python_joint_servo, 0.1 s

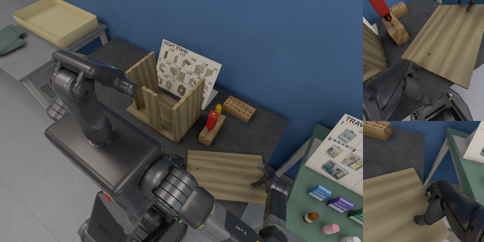R joints 6 64 -31 84 67 -34 32, 404 -441 26, -7 36 -93, 94 -30 -19, 51, tips 15 4 124, 11 97 123, 6 43 74, -10 40 66, -21 39 60. L joints 22 15 -88 111 -1 -78 91, 193 -95 24, -24 -27 -93, -97 13 21, 65, tips 15 6 124, 10 -105 122, 6 -43 74, -10 -40 66, -21 -39 60. Torso joints 347. Base. Camera -104 -329 1050, 46 33 -83, 59 -80 0
right.servo_j([0.109, 1.120, -0.545, 1.474, 1.166, -0.597, 0.567])
right.gripper.move(0.051)
right.move_thumb(0.015, 0.004, 0.124)
right.move_index(0.011, 0.097, 0.123)
right.move_middle(0.006, 0.043, 0.074)
right.move_ring(-0.010, 0.040, 0.066)
right.move_little(-0.021, 0.039, 0.060)
left.servo_j([0.392, 0.268, -1.529, 1.936, -0.013, -1.366, 1.588])
left.gripper.move(0.065)
left.move_thumb(0.015, 0.006, 0.124)
left.move_index(0.010, -0.105, 0.122)
left.move_middle(0.006, -0.043, 0.074)
left.move_ring(-0.010, -0.040, 0.066)
left.move_little(-0.021, -0.039, 0.060)
torso.move(0.347)
base.move(0.000, 0.000, 0.000)

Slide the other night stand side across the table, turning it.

right.servo_j([-0.046, 1.223, -0.534, 1.568, 1.263, -0.487, 0.524])
right.gripper.move(0.034)
right.move_index(0.019, 0.057, 0.121)
left.servo_j([0.380, 0.293, -1.498, 1.951, -0.032, -1.352, 1.617])
left.gripper.move(0.074)
left.move_index(0.023, -0.122, 0.116)
left.move_middle(0.006, -0.043, 0.073)
